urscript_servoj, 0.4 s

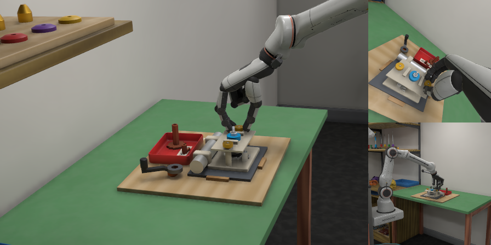R joints 16 5 110 20 41 -60, 624 -73 103, 0 1 -100, 97 23 0, 21, tips 23 52 176, 35 95 178, 9 94 178, -14 60 80, -32 59 73. Torso joints 324. Base. Camera -66 1254 659, 52 -78 -34, -84 -53 -6
servoj([0.2794, 0.0862, 1.9269, 0.3538, 0.7191, -1.0528])
rq_move(215)
set_thumb([0.023, 0.052, 0.176])
set_index([0.035, 0.095, 0.178])
set_middle([0.009, 0.094, 0.178])
set_ring([-0.014, 0.060, 0.080])
set_little([-0.032, 0.059, 0.073])
set_torso([0.324])
set_base([0.000, 0.000, 0.0000])

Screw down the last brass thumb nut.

servoj([0.2781, 0.0911, 1.9219, 0.3572, 0.7148, -1.0526])
rq_move(221)
set_thumb([0.021, 0.050, 0.177])
set_index([0.033, 0.088, 0.178])
set_middle([0.009, 0.093, 0.178])
set_ring([-0.014, 0.057, 0.094])
set_little([-0.030, 0.055, 0.085])
set_base([0.000, 0.000, -0.0001])
